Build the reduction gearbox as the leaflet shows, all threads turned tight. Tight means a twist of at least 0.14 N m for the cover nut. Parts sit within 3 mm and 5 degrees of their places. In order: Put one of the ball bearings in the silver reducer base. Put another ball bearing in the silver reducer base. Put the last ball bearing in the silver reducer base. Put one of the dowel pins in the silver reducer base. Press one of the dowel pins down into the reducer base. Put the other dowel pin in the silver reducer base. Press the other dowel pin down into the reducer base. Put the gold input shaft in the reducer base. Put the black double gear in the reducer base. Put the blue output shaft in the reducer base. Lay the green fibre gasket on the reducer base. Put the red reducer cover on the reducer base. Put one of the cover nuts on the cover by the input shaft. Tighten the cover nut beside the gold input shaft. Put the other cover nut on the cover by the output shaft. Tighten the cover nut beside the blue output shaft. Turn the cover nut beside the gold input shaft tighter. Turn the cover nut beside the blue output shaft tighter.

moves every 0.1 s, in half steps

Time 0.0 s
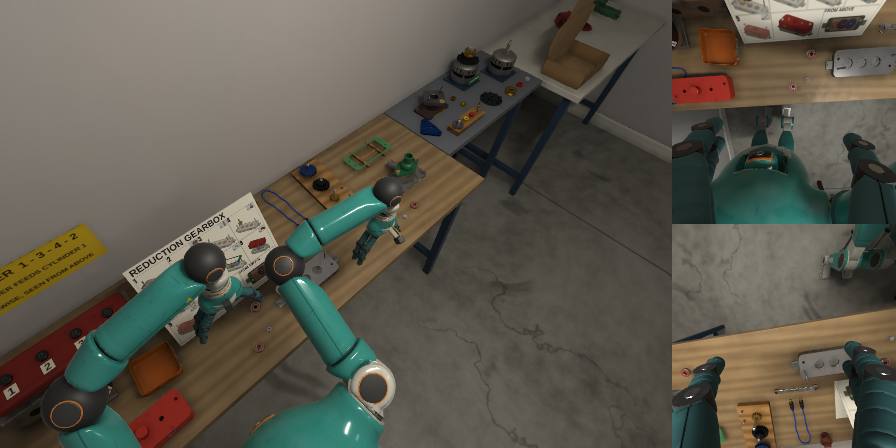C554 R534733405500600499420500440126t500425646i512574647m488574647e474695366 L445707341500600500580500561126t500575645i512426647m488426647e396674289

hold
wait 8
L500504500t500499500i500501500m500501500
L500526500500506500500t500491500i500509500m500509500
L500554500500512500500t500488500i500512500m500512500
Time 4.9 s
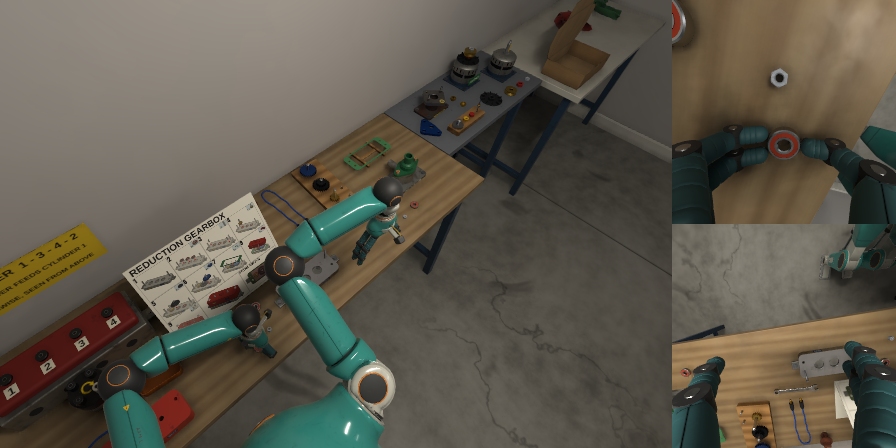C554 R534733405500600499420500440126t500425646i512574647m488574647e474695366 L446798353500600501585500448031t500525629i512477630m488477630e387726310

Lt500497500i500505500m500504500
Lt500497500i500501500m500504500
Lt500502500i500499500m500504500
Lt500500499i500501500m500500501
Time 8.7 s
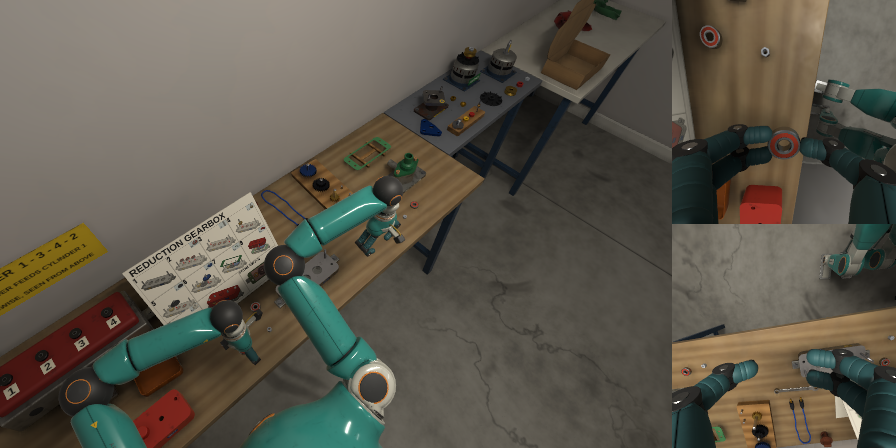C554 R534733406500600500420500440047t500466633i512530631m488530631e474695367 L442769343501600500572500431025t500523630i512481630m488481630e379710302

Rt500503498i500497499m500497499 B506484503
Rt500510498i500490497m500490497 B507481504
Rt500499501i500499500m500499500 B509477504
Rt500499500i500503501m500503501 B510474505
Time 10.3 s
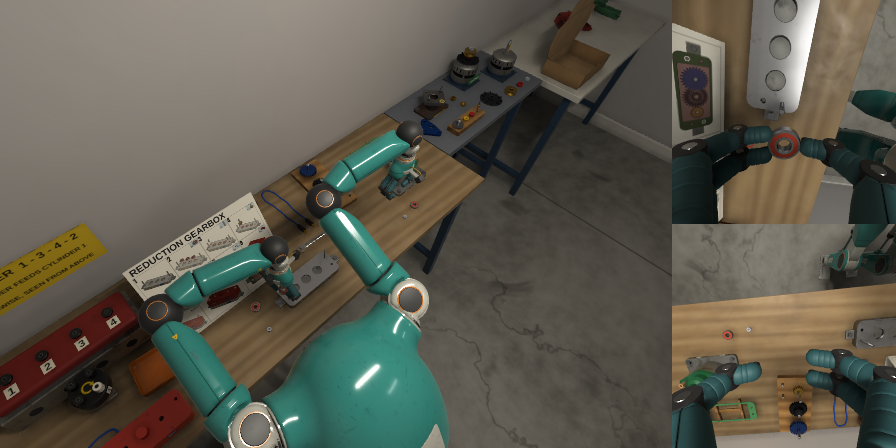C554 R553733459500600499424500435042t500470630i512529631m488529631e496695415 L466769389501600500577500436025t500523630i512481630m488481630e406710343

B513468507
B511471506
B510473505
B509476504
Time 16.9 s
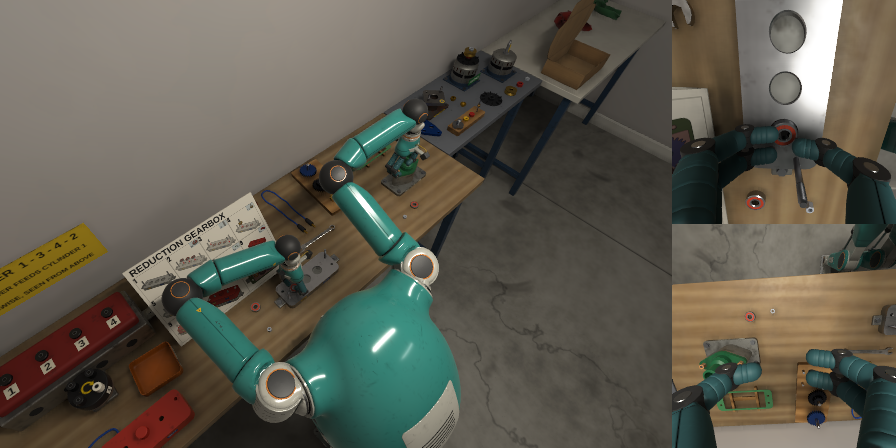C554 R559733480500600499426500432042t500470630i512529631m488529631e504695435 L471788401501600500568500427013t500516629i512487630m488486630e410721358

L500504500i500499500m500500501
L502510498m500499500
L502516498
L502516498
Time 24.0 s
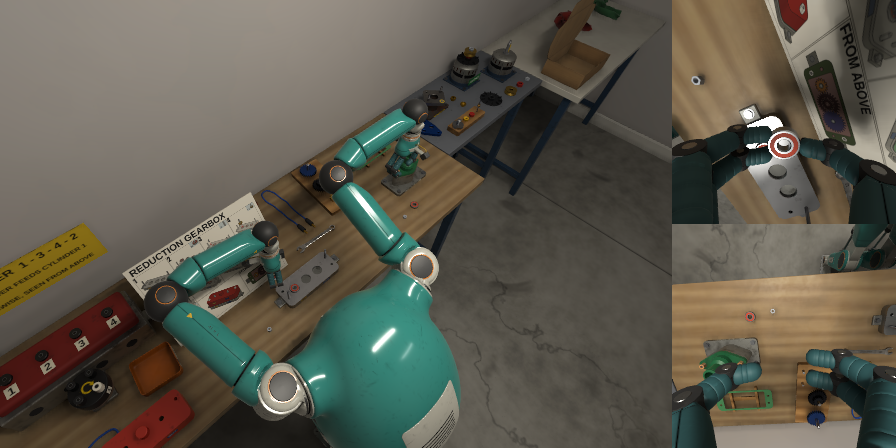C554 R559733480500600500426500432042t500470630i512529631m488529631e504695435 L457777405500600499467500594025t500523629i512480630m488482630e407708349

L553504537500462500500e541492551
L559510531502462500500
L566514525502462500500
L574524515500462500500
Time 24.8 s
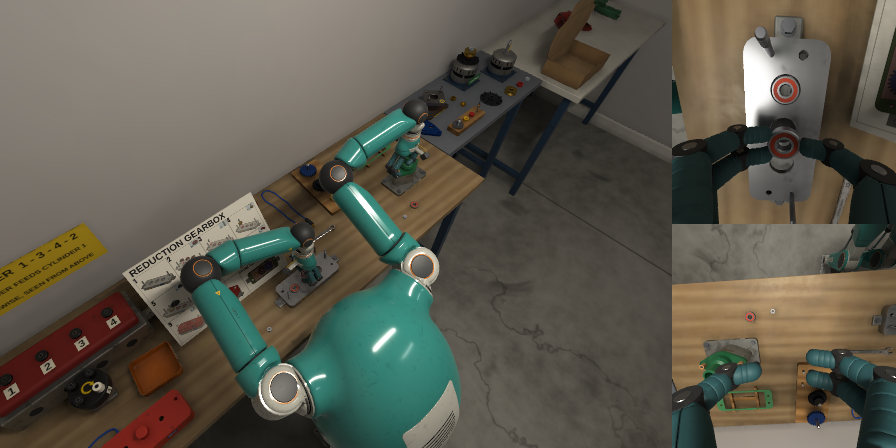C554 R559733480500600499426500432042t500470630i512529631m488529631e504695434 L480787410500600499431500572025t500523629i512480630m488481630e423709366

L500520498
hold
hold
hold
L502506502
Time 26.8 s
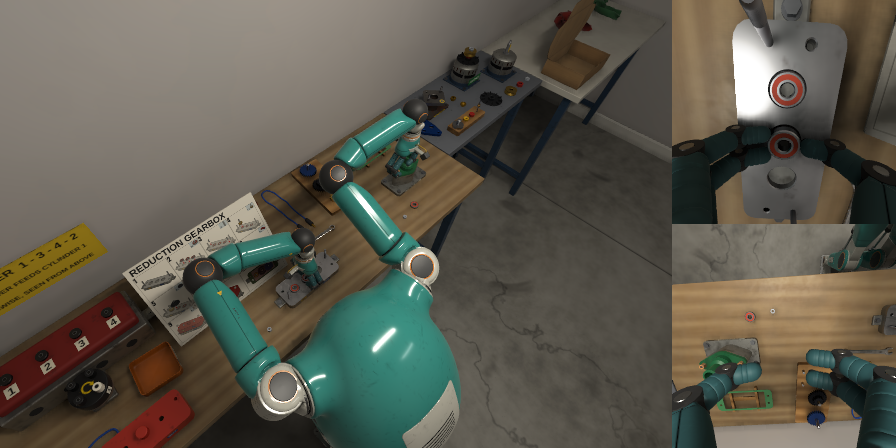C554 R559734480500600499426500432042t500470630i512529631m488529631e504695435 L480793410500600500430500572028t500524629i512479630m488480630e423713368

Lt500503501
Li500498501m500498501
hold
Lt500502501i500498501m500498501
Lt500502501
hold
Lt500502502i500498502
Lm500498502
L500496500t500502502i500498502
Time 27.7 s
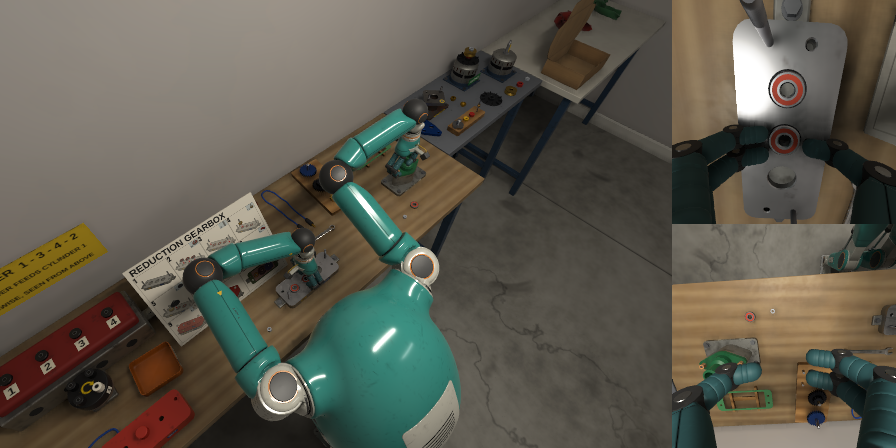C554 R559733480500600499426500432042t500470630i512529631m488529631e504695435 L481793410500600500431500572032t500526629i512477630m488478630e423713368

L500486500
L498480500t500501500m500499500
L500478500t500498499i500500499
L500486500
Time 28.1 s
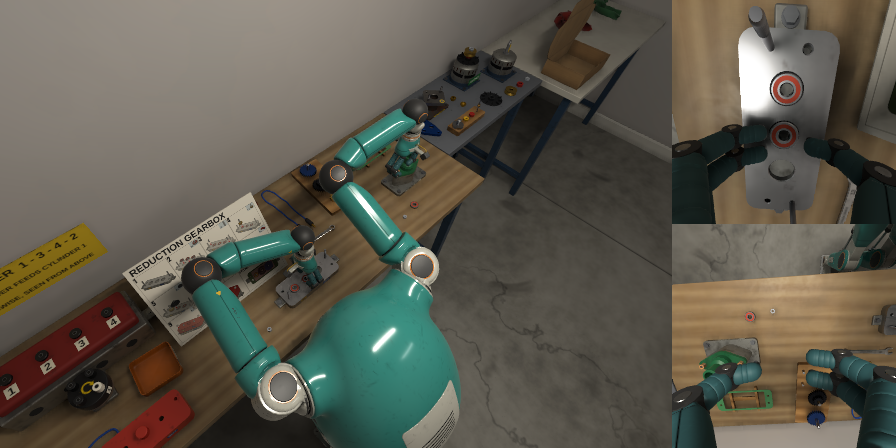C554 R559733480500600499426500432042t500470630i512529631m488529631e504695435 L480789410500600500430500572035t500528630i512475632m488476631e422711367

hold
Lt500498500
Lt500496500i500504500m500505500
Lt500489500i500510500
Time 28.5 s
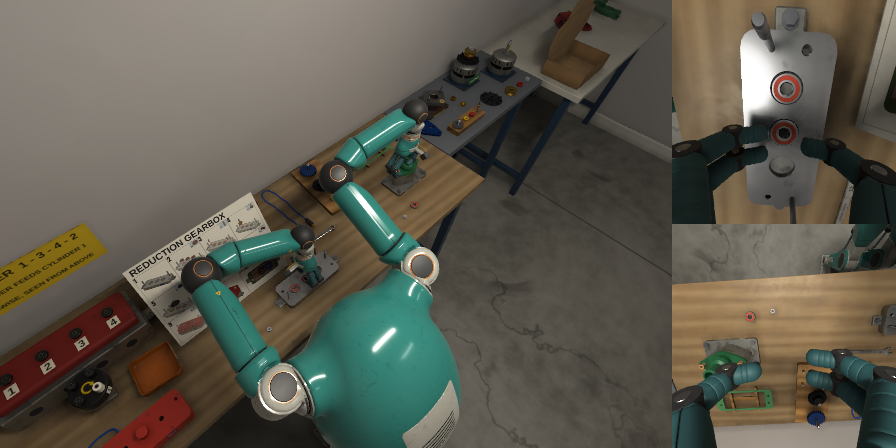C554 R559733480500600499426500432042t500470630i512529631m488529631e504695434 L480788410500600500430500572029t500524630i512478631m488478631e422711367

Li500505500m500506500
Lt500497500i500505500m500506500
Lt500499500i500504500m500505500
Lt500499500
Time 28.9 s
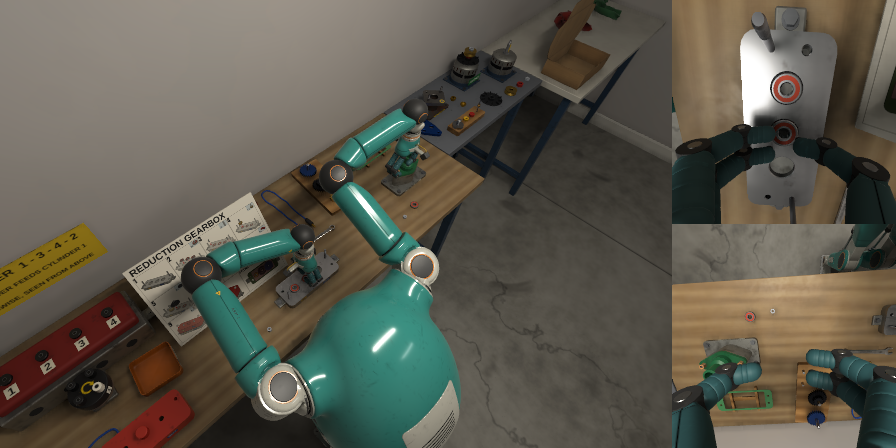C554 R559733480500600499426500432042t500470630i512529631m488529631e504695434 L480788410500600500430500572016t500517630i512484631m488485631e422711367

Lt500501500i500501500m500501500
Lt500499499i500502499m500503499
L500502500t500499500i500501500m500501500
L500508500t500498499i500502499m500502499
L498514502t500499500i500500501m500499500
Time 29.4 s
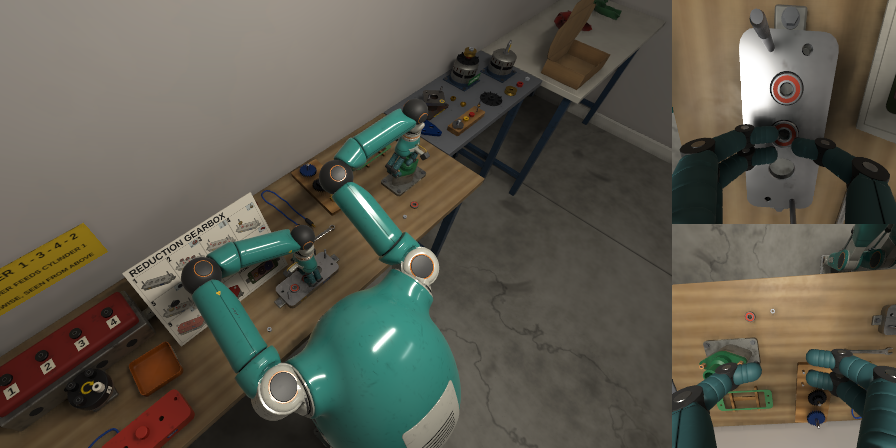C554 R559733480500600499426500432042t500470630i512529631m488529631e504695434 L480789410500600500430500572012t500516629i512486630m488487631e422711367

L498516502i500499500
L500516502i500499500m500499500
L500516500
L500518500
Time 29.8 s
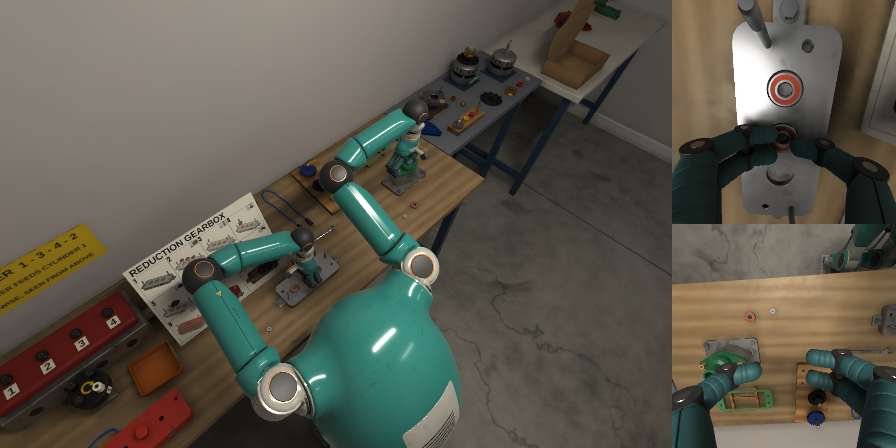C554 R559733480500600500426500432042t500470630i512529631m488529631e504695434 L480792410501600501430500572012t500515628i512486630m488487629e422713367

L500524500
L500528500m500498502
L500532498t500499501i500501501m500500501e506510508
L498536498t500498501i500502501
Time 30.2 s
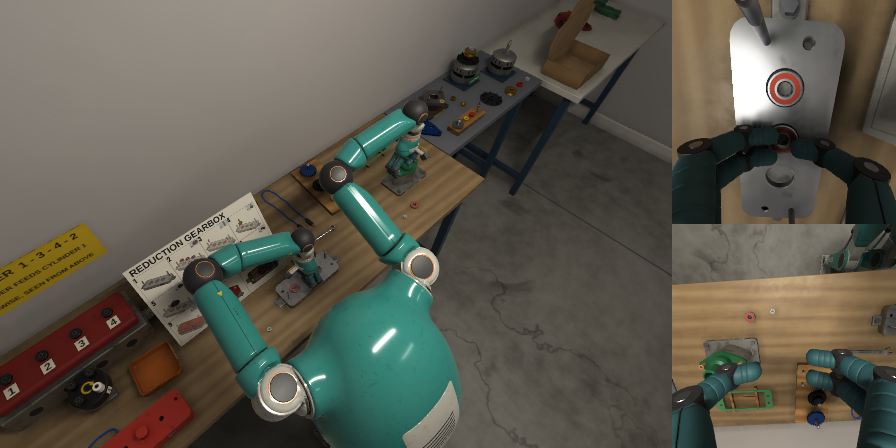C554 R559734480500600499426500432042t500470630i512529631m488529631e504695435 L480793411501600501430500572011t500515626i512487627m488487628e423713368

L498536498
hold
Li500500503
hold
L500530496
L500514496t500501503i500498504m500499503
L500494496t500505504i500494504m500495504
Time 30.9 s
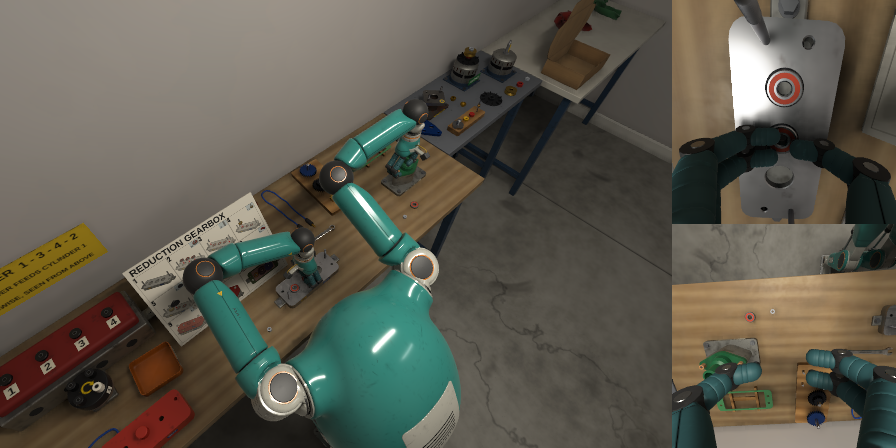C554 R559734480500600499426500432042t500470630i512529631m488529631e504695435 L480793411501600501430500572009t500514626i512488627m488487627e423713368

L498474498498498502500t500515504i500483504m500484503
L500456500500492502500t500516503i500483502
L502448502500482500500
L502452504500472500500i500495500
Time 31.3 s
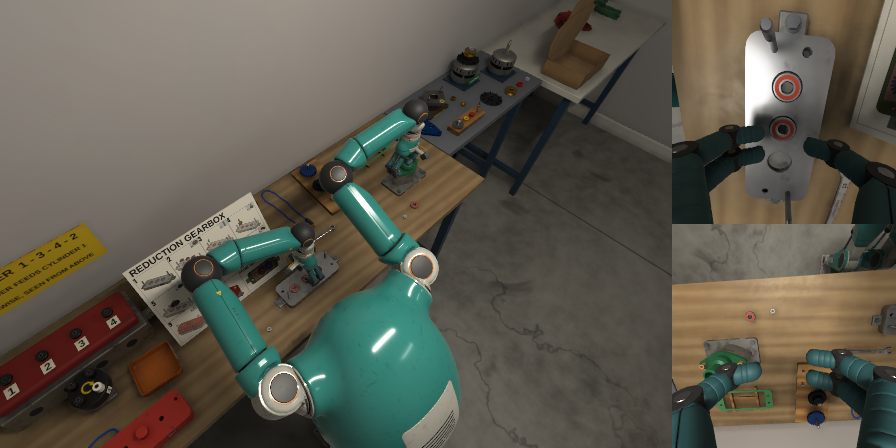C554 R559733480500600500426500432042t500470630i512529631m488529631e504695435 L480786410500600500428500569037t500528630i512474631m488474631e423708366

L502460508500464500500
L506466510500464500500t500500499
L506468512500464500500
L508470514500464500500
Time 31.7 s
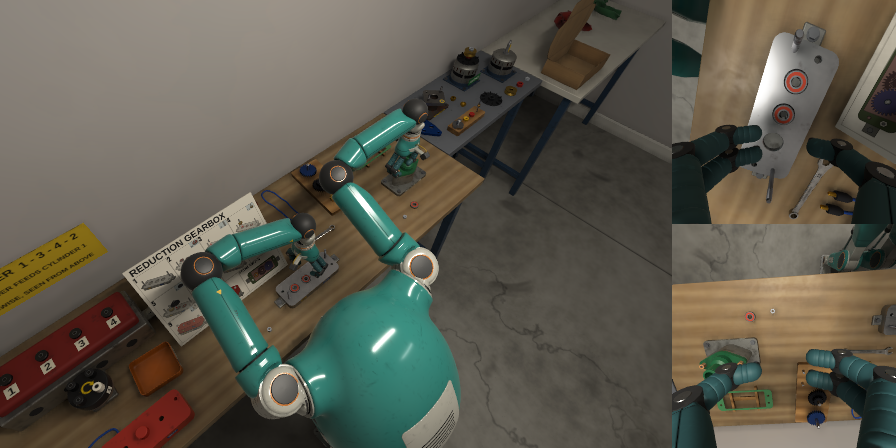C554 R559733480500600499426500432042t500470630i512529631m488529631e504695435 L481777412500600500411500546042t500530630i512471631m488471631e425703366

L508472516500466500500
L510472518500466500500
L512474522500470500500
L512480524500474500500
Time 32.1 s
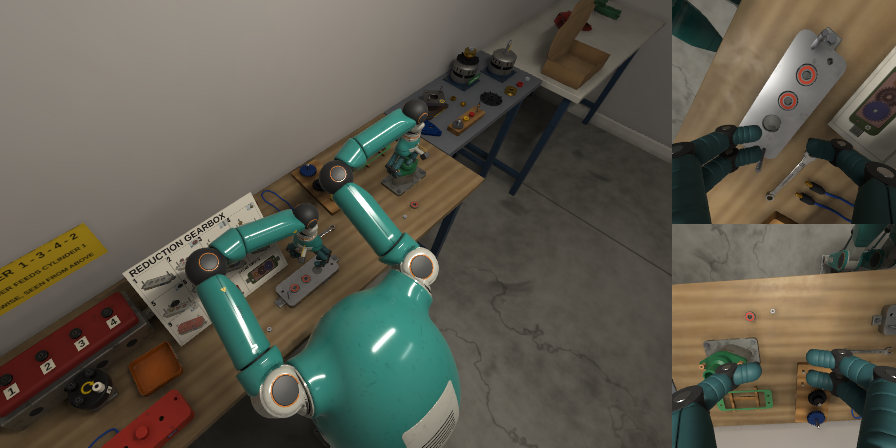C554 R559733480500600499426500432042t500470630i512529631m488529631e504695435 L483771416500600500402500522042t500530629i512471631m488471631e429699367

L508490514
L504498506500496500500
hold
hold
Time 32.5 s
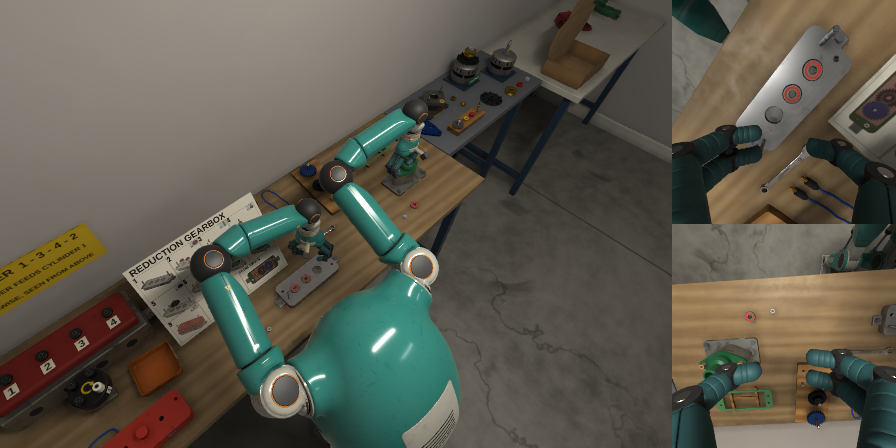C554 R559733480500600499426500432042t500470630i512529631m488529631e504695435 L485769418500600500401500516042t500530629i512471631m488471631e431699368

L500500500500500500500
B500498499
B501495498
B501491496
B502488494
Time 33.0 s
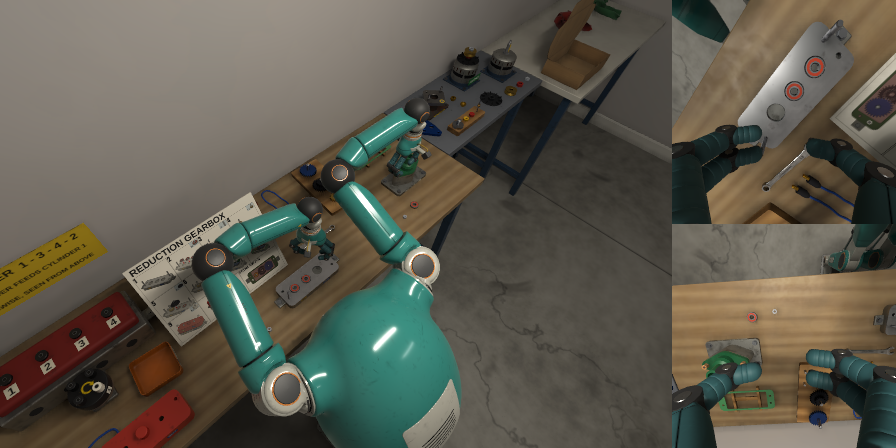C554 R561733481500600500426500433042t500470630i512529631m488529631e506695436 L486769420500600500401500516042t500530629i512471631m488471631e432699370

L500502500 B502484492
B503480490
B503477489
L502500502 B504474488
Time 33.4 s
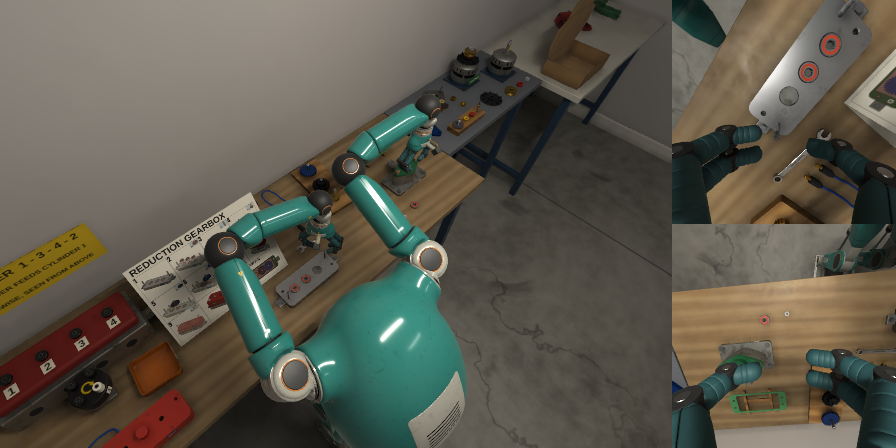C554 R569733485500600500424500435042t500470630i512529631m488529631e514695443 L493769426500600500402500519042t500530629i512471631m488471631e438699379

B504472486
B505469485
B505467484
B505465483
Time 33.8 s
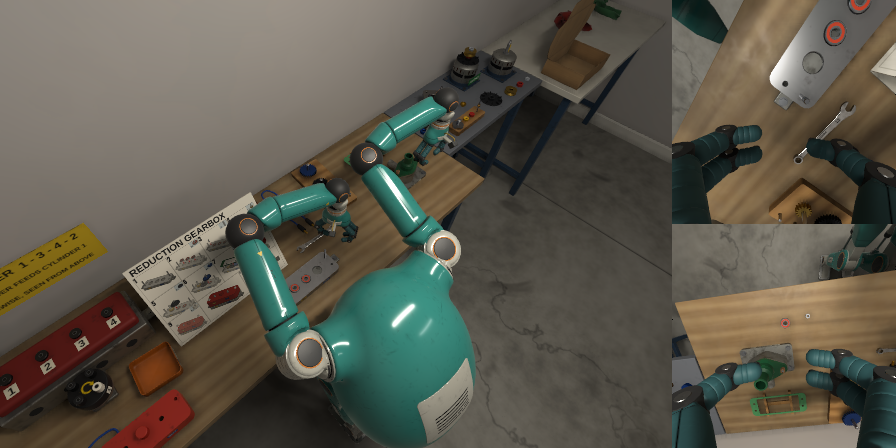C554 R586733495500600500421500438042t500470630i512529631m488529631e527695454 L507769439500600500403500523042t500530629i512471631m488471631e449699393

B505463482
B505462482
B505462482
B505461481
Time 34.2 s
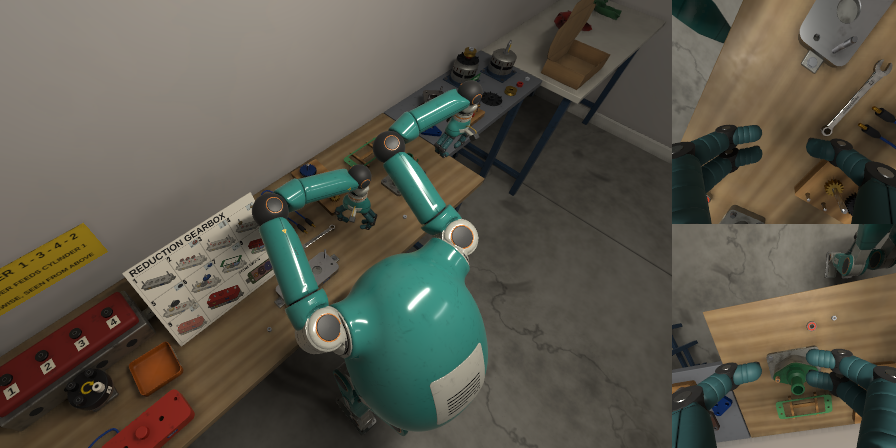C554 R605733504500600499418500443042t500470630i512529631m488529631e544695466 L523769453500600500404500529042t500530629i512471631m488471631e463699410

B505461481
B506460481
B506461482
B505462482
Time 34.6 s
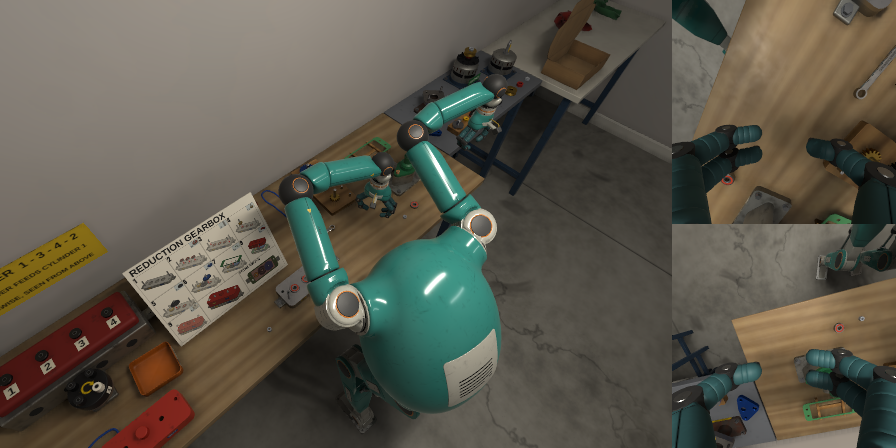C554 R626733513500600499415500447042t500470630i512529631m488529631e563695478 L541769466500600500406500534042t500530629i512471631m488471631e479699427

B505463482
B505465483
B505467484
B504469485
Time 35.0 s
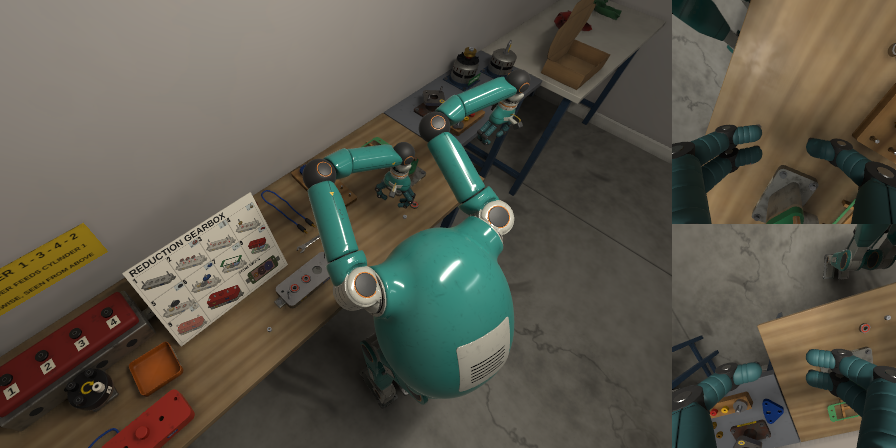C554 R645734519500600499412500452042t500470630i512529631m488529631e580695488 L558769477500600500408500539042t500530629i512471631m488471631e494699441

B504472486
B503474487
B503477489
B503480491
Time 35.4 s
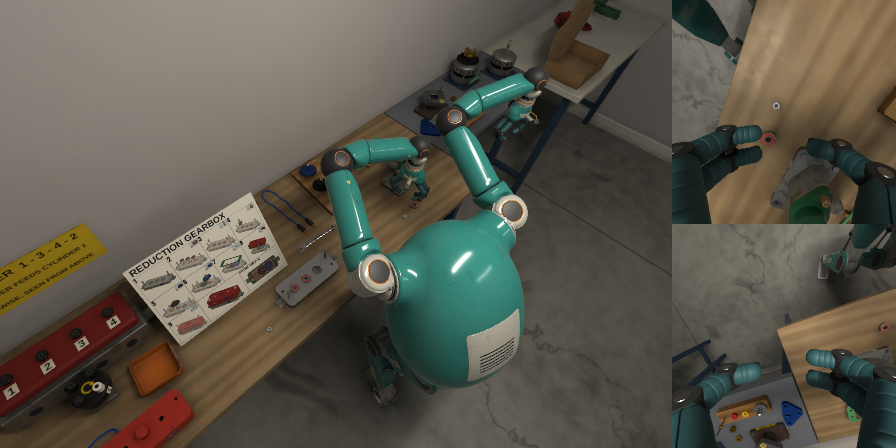C554 R658733523500600499411500455042t500470630i512529631m488529631e594695495 L570769484500600500409500542042t500530629i512471631m488471631e505699451

B503484493
B502488494
B501491495
B501495497
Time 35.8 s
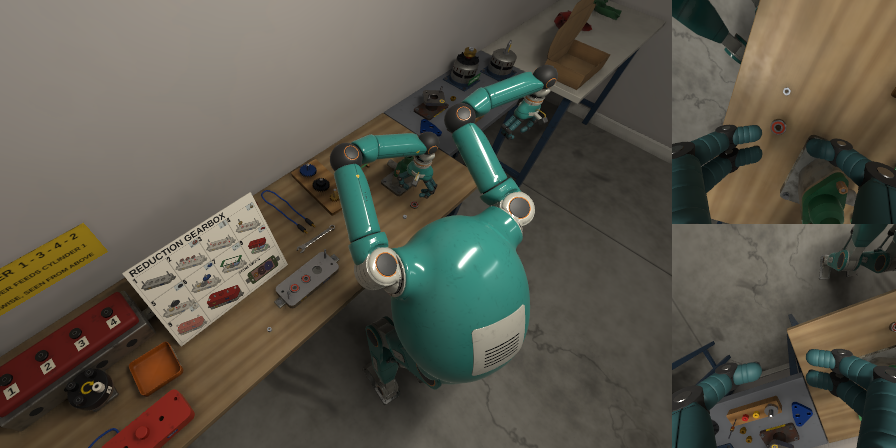C554 R666734525500600499410500457042t500470630i512529631m488529631e600695498 L577769488500600500410500544042t500530629i512471631m488471631e511699456

hold
hold
hold
hold
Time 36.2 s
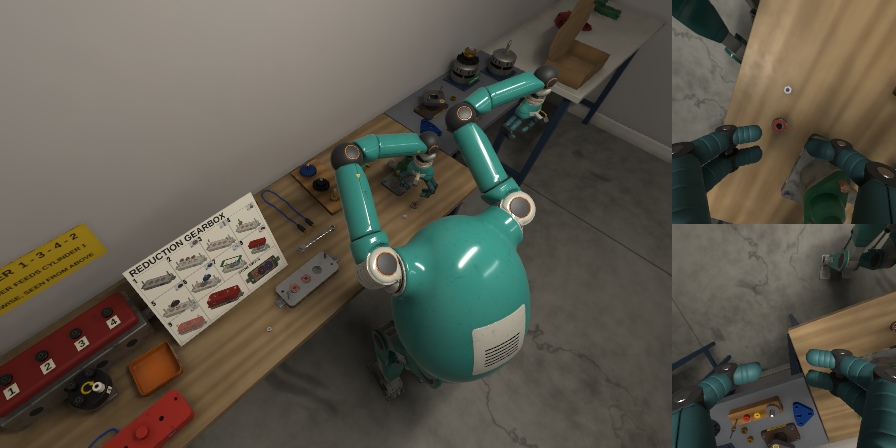C554 R667733525500600499410500457042t500470630i512529631m488529631e601695499 L578769488500600500410500544042t500530629i512471631m488471631e511699456

hold
hold
hold
L508514508500490500500
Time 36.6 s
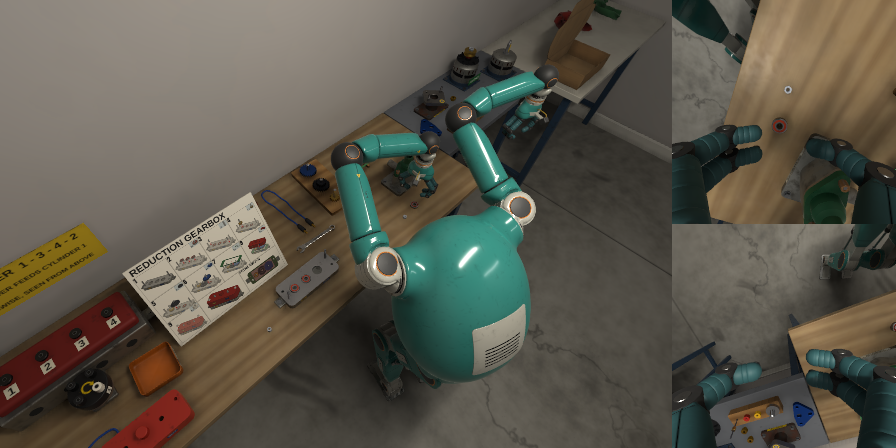C554 R667733525500600499410500457042t500470630i512529631m488529631e601695499 L578769488500600500410500544042t500530629i512471631m488471631e512699456

L516530516500480500500
L518540518500472500500
L514542516500466500500
L510544512500466500500
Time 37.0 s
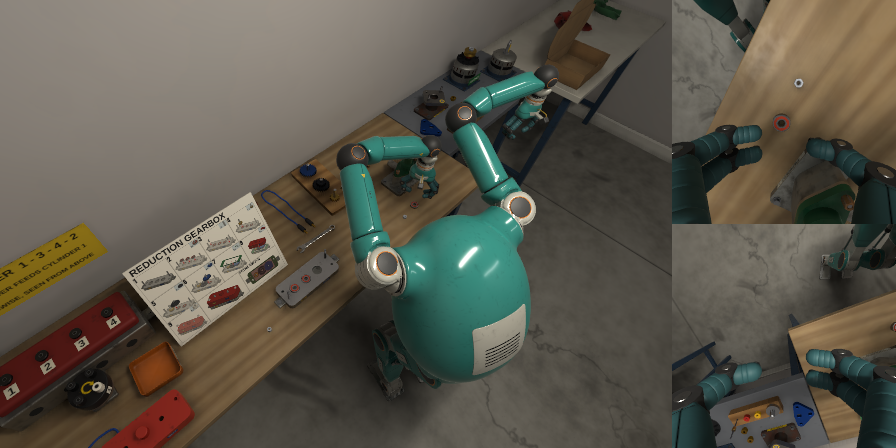C554 R667733526500600499410500457042t500470630i512529631m488529631e601695499 L581777492500600500403500526042t500530629i512471631m488471631e516702459

L508546506502466500500
L506548504502470500500
L502546502500476500500
L500540502500486500500
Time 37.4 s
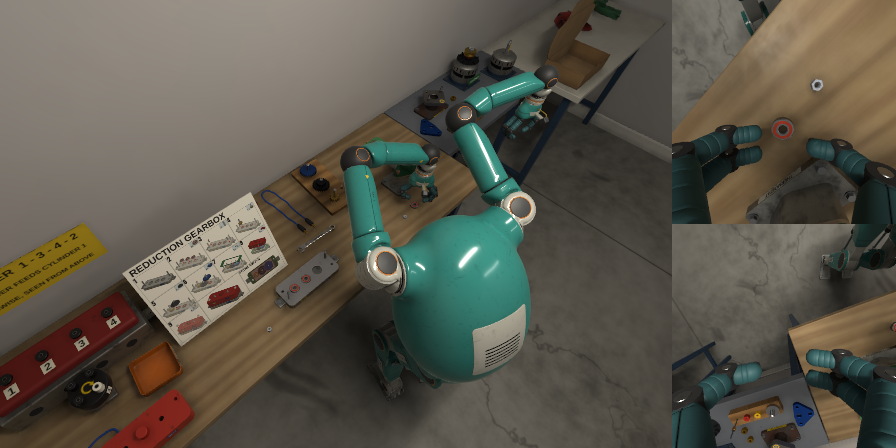C554 R667733525500600499410500457042t500470630i512529631m488529631e601695499 L582786493500600500400500506042t500530629i512471631m488471631e519707461

L500530500
L500518500
L500506500
hold
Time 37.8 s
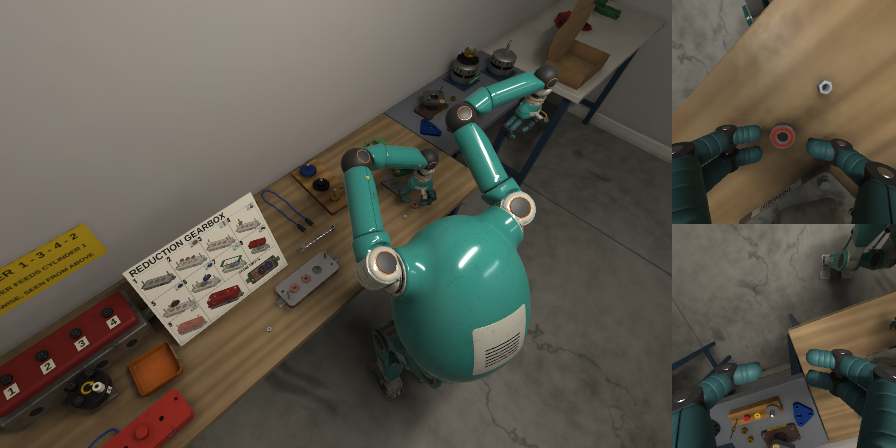C554 R667733525500600499410500457042t500470630i512529631m488529631e601695499 L582791493500600500400500502042t500530629i512471631m488471631e519709462

hold
L500514506
L502530510
L502534508
